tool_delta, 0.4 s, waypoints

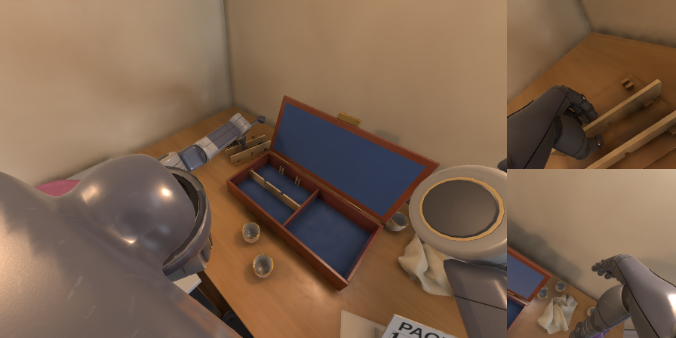R 431 121 231, 0 100 0, 71 0 70, 96, tips 15 -12 123, 21 106 124, 4 106 125, -13 107 122, -28 104 102. L -56 613 713, 15 98 8, 43 1 -90, 27, tips 15 -26 124, 21 -67 125, 4 -68 125, -13 -68 122, -28 -71 109. Base. Head 45 47. Camera 1431, 0 74 68, 100 0 0

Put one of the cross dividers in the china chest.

R500500500 L500500500500500500488t500492500i500506500m500507500r500509500l500509500 B500500500 E499500
